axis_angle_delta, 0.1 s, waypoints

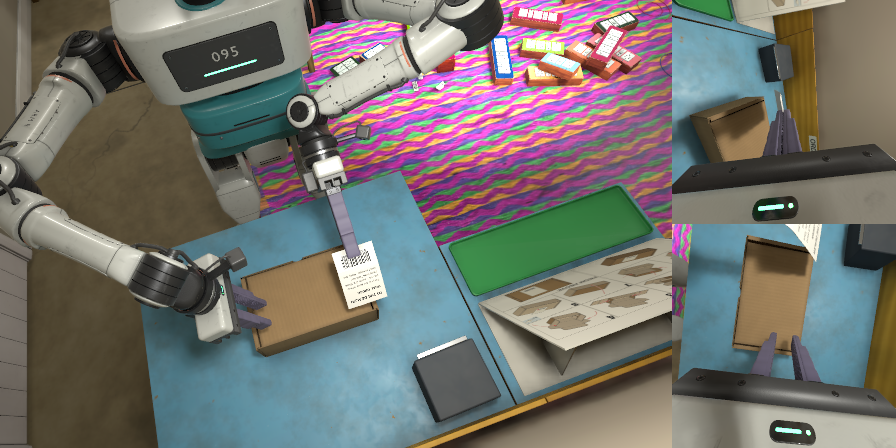R 549 -88 144, 3 29 -96, 100 0 3, 28. L 508 107 195, 86 0 -51, 51 0 86, 0. Base. Camera 811 48 917, -45 6 -89, 30 95 -9

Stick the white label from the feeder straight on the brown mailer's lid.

right position: 0.0 -0.1 0.0; rotation: -0.17 -0.92 -0.36 0.3
left position: -1.3 -8.2 -2.2; rotation: -0.32 0.66 -0.68 0.2; gripper: 0.4
base: 0.0 0.0 0.0
